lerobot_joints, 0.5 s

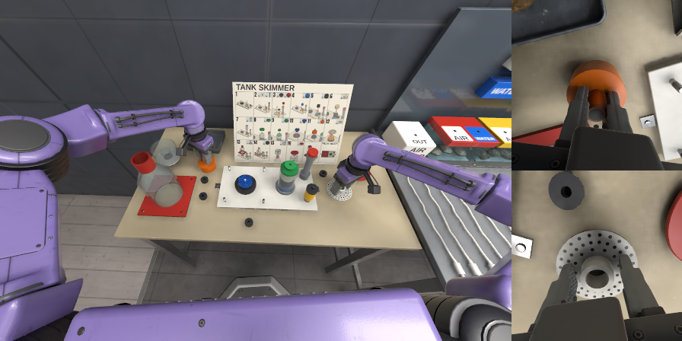R joints 93 73 72 111 -68 -90 41, 454 -334 799, 0 0 -100, 41 -91 0, 50. L joints 109 24 50 76 -41 -77 26, 589 167 832, 0 -1 -100, -57 -82 1, 21. Torso joints 679. Base. Head -3 54. Camera 124 -4 1386, 59 -3 -81, -5 -100 0
{"right_j1.pos": 93.0, "right_j2.pos": 72.8, "right_j3.pos": 72.2, "right_j4.pos": 111.3, "right_j5.pos": -68.2, "right_j6.pos": -90.2, "right_j7.pos": 41.3, "right_grip.pos": 53, "left_j1.pos": 109.5, "left_j2.pos": 24.5, "left_j3.pos": 49.9, "left_j4.pos": 76.3, "left_j5.pos": -40.9, "left_j6.pos": -77.1, "left_j7.pos": 26.1, "left_grip.pos": 22, "t1.pos": 679.3, "forward.pos": 0.0, "left.pos": 0.0, "turn_left.pos": 0.0, "pan.pos": -2.9, "tilt.pos": 54.0}

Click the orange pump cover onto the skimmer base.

{"right_j1.pos": 93.0, "right_j2.pos": 72.8, "right_j3.pos": 72.3, "right_j4.pos": 111.3, "right_j5.pos": -68.1, "right_j6.pos": -90.2, "right_j7.pos": 41.2, "right_grip.pos": 53, "left_j1.pos": 119.1, "left_j2.pos": 21.6, "left_j3.pos": 51.5, "left_j4.pos": 85.9, "left_j5.pos": -35.5, "left_j6.pos": -80.5, "left_j7.pos": 36.7, "left_grip.pos": 0, "t1.pos": 679.1, "forward.pos": 0.0, "left.pos": 0.0, "turn_left.pos": 0.0, "pan.pos": -2.9, "tilt.pos": 54.0}
